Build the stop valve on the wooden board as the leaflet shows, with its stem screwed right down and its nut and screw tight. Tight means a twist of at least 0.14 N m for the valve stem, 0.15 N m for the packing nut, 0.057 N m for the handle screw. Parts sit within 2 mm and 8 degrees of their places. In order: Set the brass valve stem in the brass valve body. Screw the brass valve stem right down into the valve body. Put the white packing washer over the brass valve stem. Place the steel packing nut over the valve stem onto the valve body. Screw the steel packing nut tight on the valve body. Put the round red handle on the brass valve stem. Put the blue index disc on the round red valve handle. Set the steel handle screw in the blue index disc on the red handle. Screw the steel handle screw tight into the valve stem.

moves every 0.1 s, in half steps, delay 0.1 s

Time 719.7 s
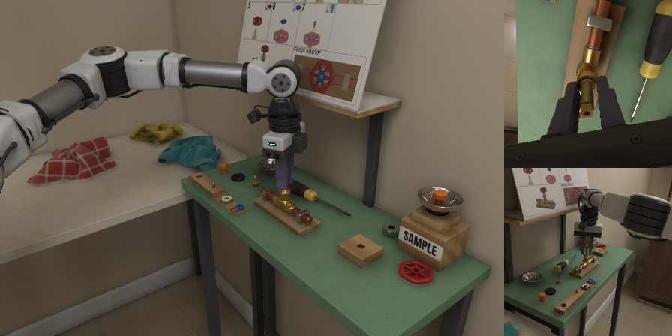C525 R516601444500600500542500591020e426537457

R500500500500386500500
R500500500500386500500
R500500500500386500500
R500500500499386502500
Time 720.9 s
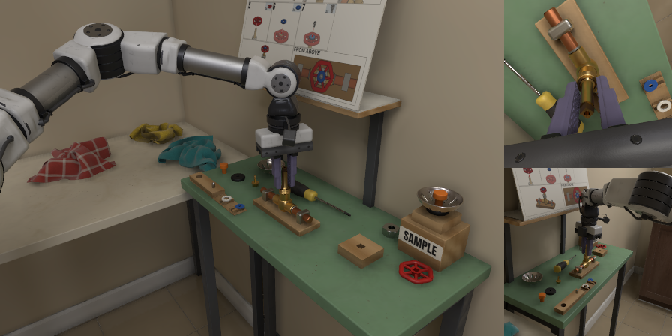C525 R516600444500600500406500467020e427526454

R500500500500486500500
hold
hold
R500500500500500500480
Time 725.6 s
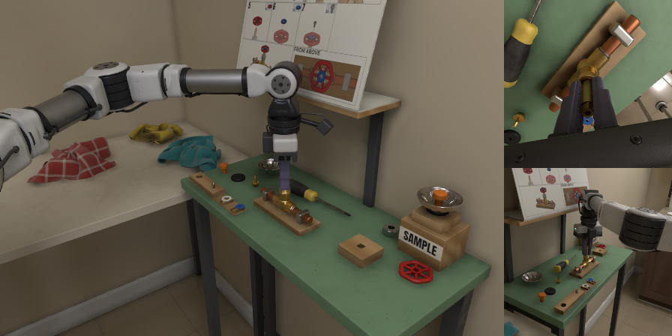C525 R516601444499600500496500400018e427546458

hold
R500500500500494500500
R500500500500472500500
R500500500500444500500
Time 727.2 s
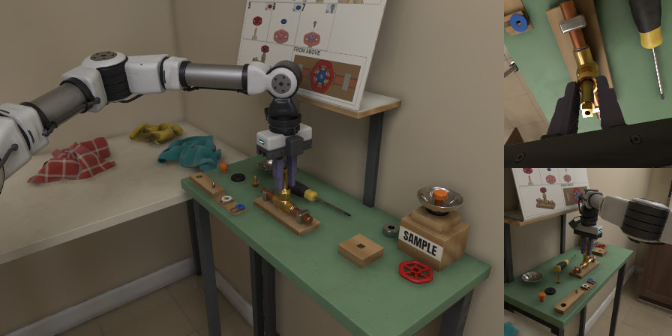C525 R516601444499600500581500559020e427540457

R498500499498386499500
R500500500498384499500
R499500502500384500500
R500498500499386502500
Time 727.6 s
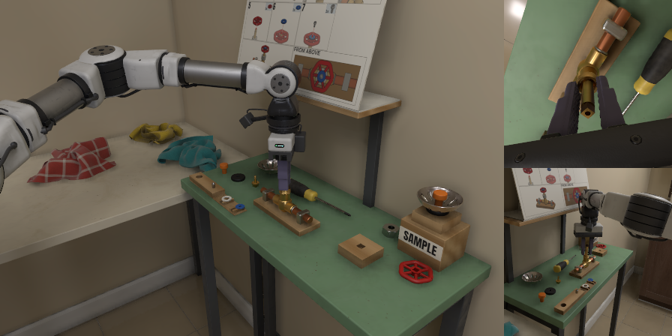C525 R516601444500600500513500599020e426537457

R500500500499386502500
R500500500500386500500
R500500500500386500500
R498500499500386500500
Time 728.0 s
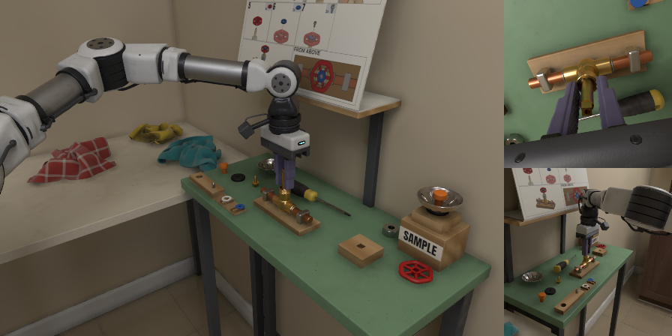C525 R516601444500600500438500579020e427534456

R500500500499386502500
R500498500499386502500
R500500500500386500500
R500498500500390500500
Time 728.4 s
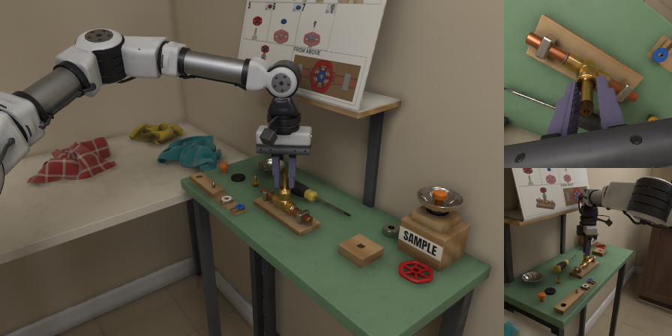C525 R516600444500600500401500511020e427530455

R500500500500406500500e504488495
R502500501500428500500
R501502498500460500500
R500500500499484502500
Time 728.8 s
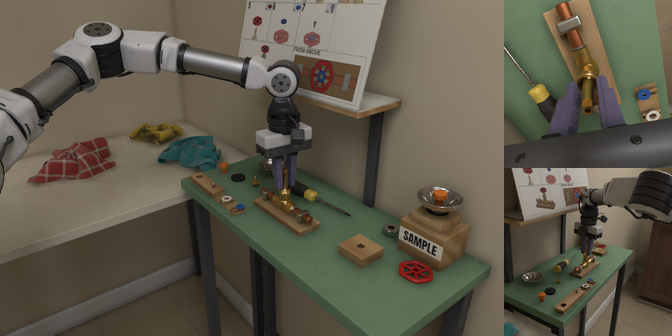C525 R516601444500600500412500453020e427526454

hold
R500500500500500500500
hold
R500500500500500500480
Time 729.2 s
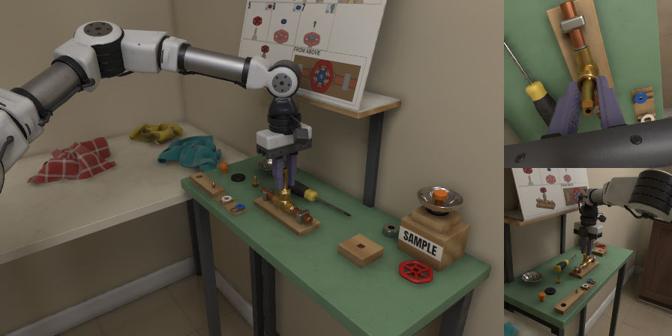C525 R516601444500600500413500450020e427526453

hold
hold
hold
R500500500
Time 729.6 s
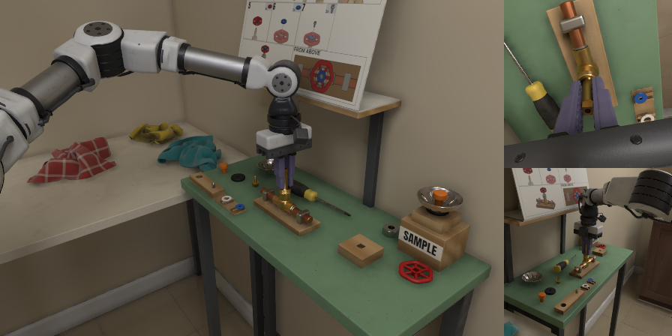C525 R516601444500600500413500450011e427526453

R500500500500518500500
R500500500500542500500
R500500500501572498500
R500500500501596498500
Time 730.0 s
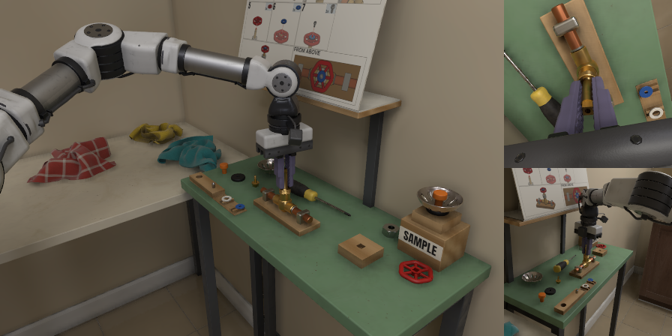C525 R516601444500600500406500467011e427527454

R500500500501610498500
R500500500501614498500
R500500500501614498500
R500500500501614498500
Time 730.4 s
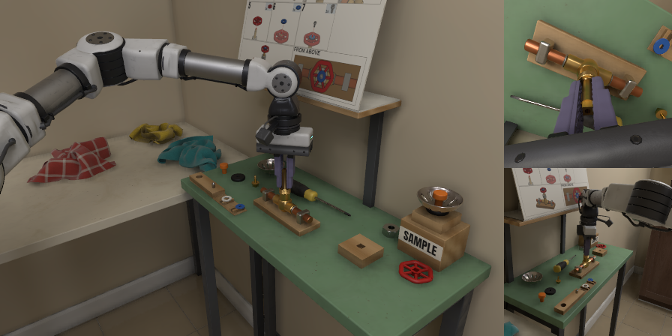C525 R516601444500600500409500541011e427531455

R500500500501614498500
R500500500500614497500
R500500500500614497500
R500500500500614497500
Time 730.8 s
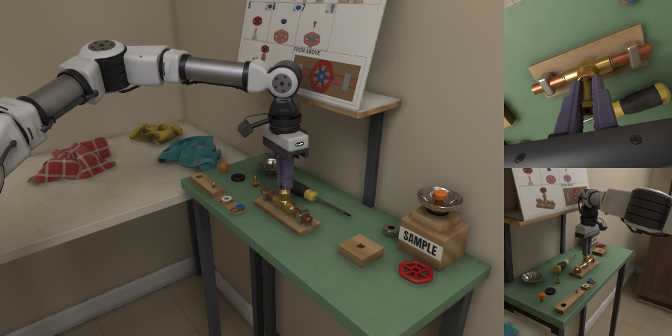C525 R516601444499600500466500594011e427535456

R500500500500614497500
R499500502500616497500
R499498502500616497500
R499498502500614500500
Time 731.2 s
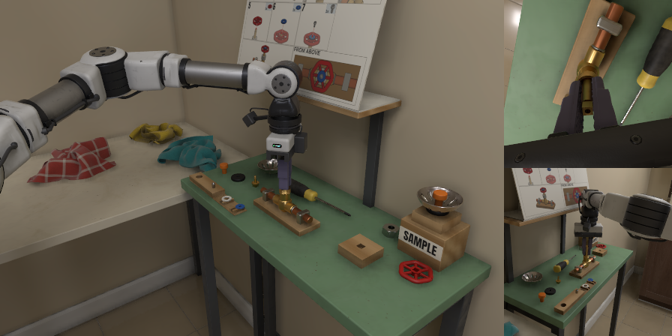C525 R516601444500600500544500590011e427538457

R499498502500614500500
R499498502501614498500
R499498502501614498500
R499498502500614500500
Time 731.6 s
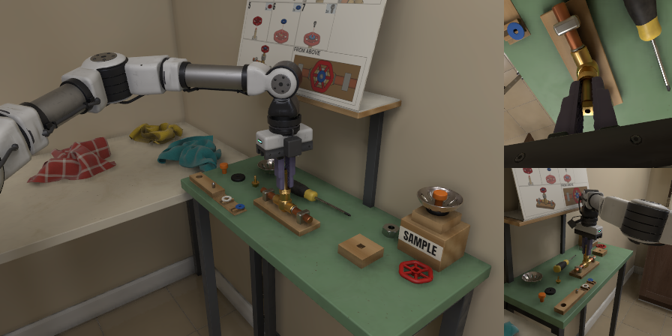C525 R516601444500600500595500531011e427541458

R500498503500614500500
R500498503501614498500
R500498503501614498500
R500498503501614498500
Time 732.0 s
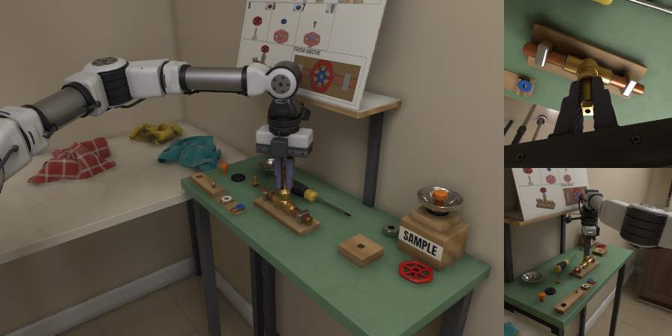C525 R516601444500600500589500454011e427543458

R502498501501614498500
R502498501501614498500
R502498501501604498500
R502498501501586498500
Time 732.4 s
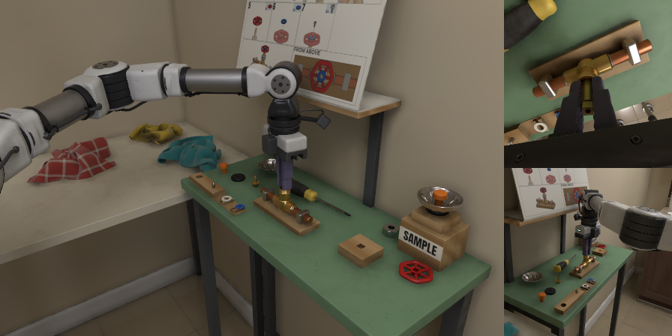C525 R516601444499600500529500404011e427545458

R502498501500556497500
R502498501500526497500
hold
hold
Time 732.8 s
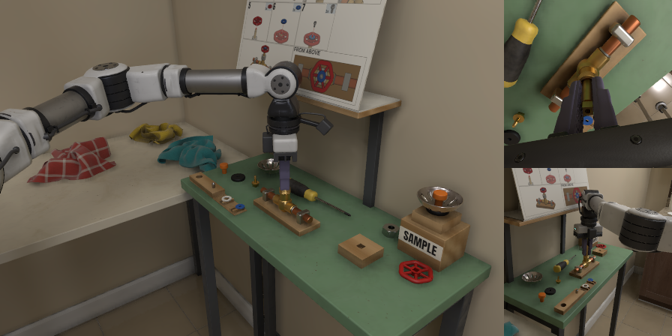C525 R516601444500600500496500400011e427546458

R502498501500498500514
R502498501500498500509
hold
hold
hold
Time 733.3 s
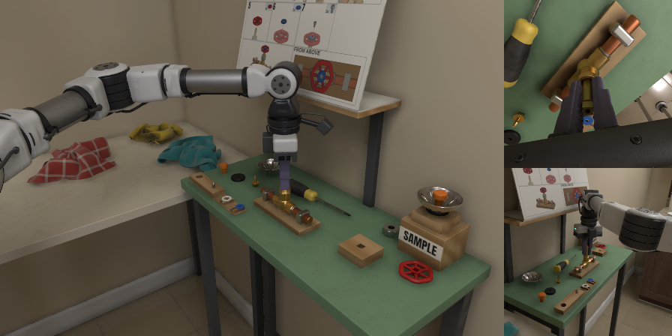C525 R516601444499600500496500400011e427546458

hold
R500500500500494500500
R500500500500472500500
R500500500500444500500
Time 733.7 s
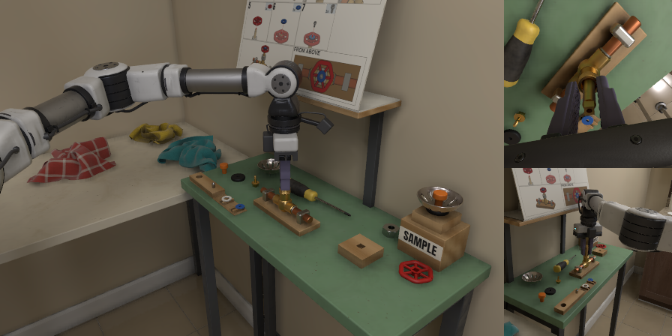C525 R516601444500600500497500400020e427546458

R498500499498414499500
R498500499498396499500
R500500500500388500500
R501500498499386502500
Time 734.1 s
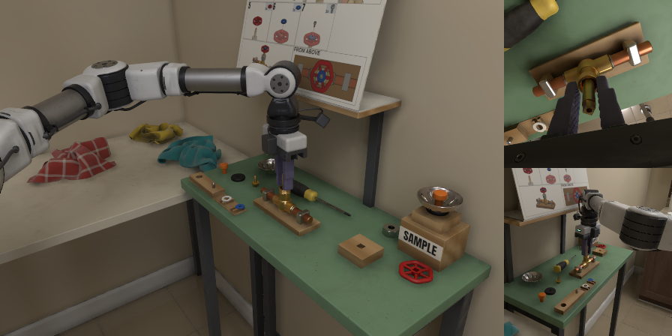C525 R516601444500600500549500413020e426545458

R501500498499386502500
R500500500500386500500
R500498500500386500500
R500498500500386500500e497498500
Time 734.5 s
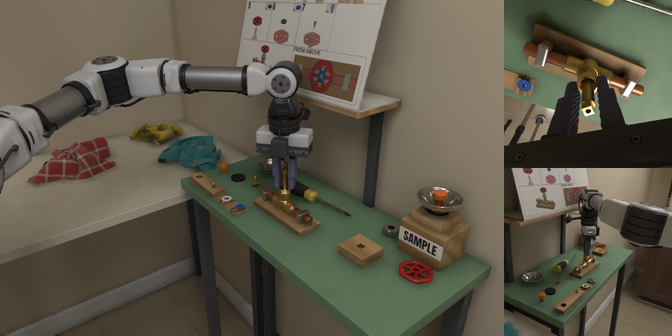C525 R516601444500600500596500473020e427542458

R499500502497384500500
R500500500497384500500
R500500500500386500500
R500500500500386500500
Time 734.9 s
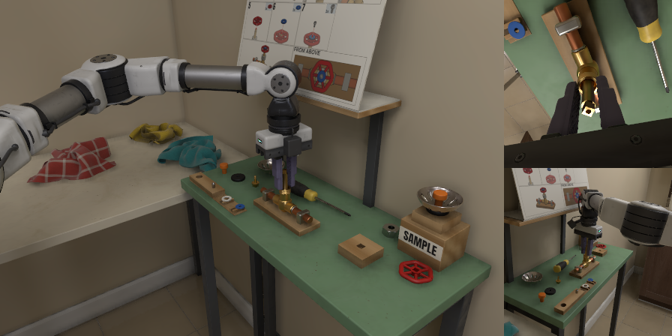C525 R516601444500600499586500551020e426541458

R500500500500386500500
R500498500499386502500
R500498500499386502500
R500500500500386500500
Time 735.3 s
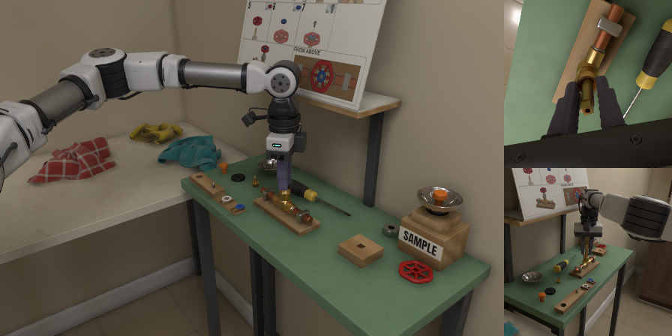C525 R516601444500600500524500597020e426538457

R500500500500386500500
R500500500500386500500
R500500500499386502500
R500500500500386500500
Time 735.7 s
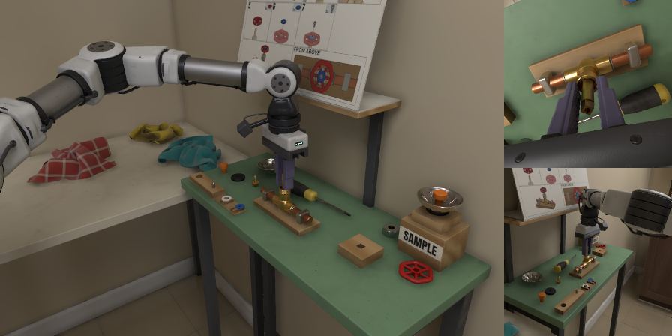C525 R516601444500600500447500585020e426535456

R500498500500384500500
R498500499500384500500
R500498500499386502500
R500500500499390502500
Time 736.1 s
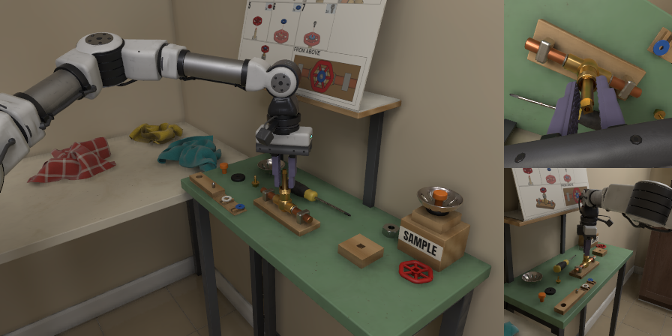C525 R516600444500600500402500520020e427531455

R502498501500406500500
R498500499500428500500
R500500500500460500500
hold
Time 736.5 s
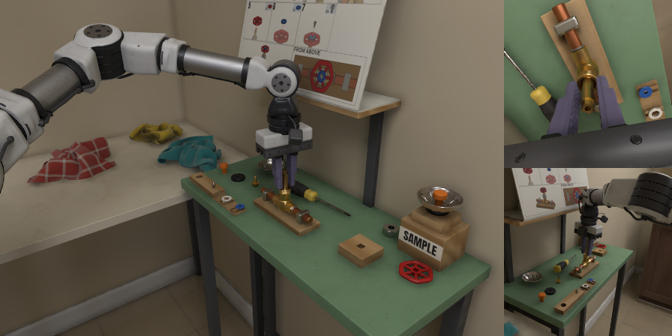C525 R516600444500600500410500456020e427527454

hold
hold
R498500499500500500480
hold
hold
